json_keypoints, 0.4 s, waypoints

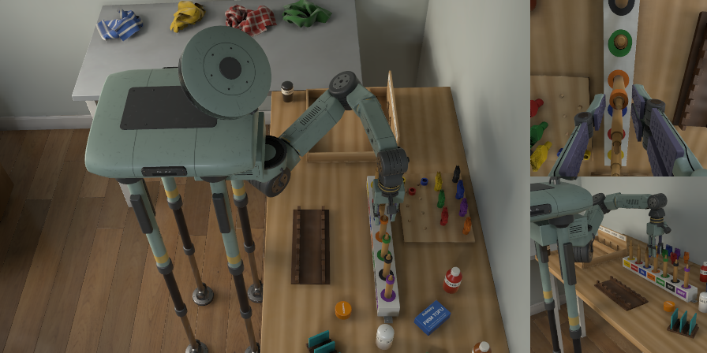R 578 -125 158, 0 0 -100, -100 -3 0, 33. Base. Camera 363 -1213 1680, -8 63 -77, 100 3 -7
{"arm": {"points": [578.3, -124.6, 278.4, 604.8, -124.2, 158.4, 551.4, -125.7, 158.5]}, "base": [0.0, 0.0, 0.000]}

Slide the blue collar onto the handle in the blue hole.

{"arm": {"points": [578.5, -124.3, 285.5, 604.4, -124.2, 165.4, 551.6, -125.7, 165.6]}, "base": [0.6, -0.5, 0.000]}
